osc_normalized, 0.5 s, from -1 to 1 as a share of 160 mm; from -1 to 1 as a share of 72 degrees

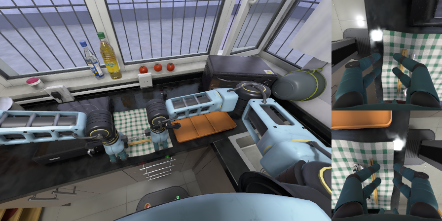R 350 -42 56, 1 2 -100, -100 0 -1, 26, tips 19 -21 131, 19 21 131, -19 21 131, -19 -21 131. L 345 127 55, 0 1 -100, 100 0 0, 26, tips 19 21 131, 19 -21 131, -19 -21 131, -19 21 131. Base. Head -14 50. Camera 128 -19 550, 62 -16 -77, -24 -97 0

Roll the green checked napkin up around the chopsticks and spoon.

[-0.002, -0.002, -0.030, -0.003, -0.001, 0.000, 0.53, 0.000, 0.000, 0.000, 0.000, 0.000, 0.000, 0.000, 0.000, 0.000, 0.000, 0.000, 0.000, 0.006, 0.003, -0.023, 0.000, 0.000, 0.000, 0.54, 0.000, 0.000, 0.000, 0.000, 0.000, 0.000, 0.000, 0.000, 0.000, 0.000, 0.000, 0.000, 0.000, 0.000, 0.000, 0.000, 0.000]
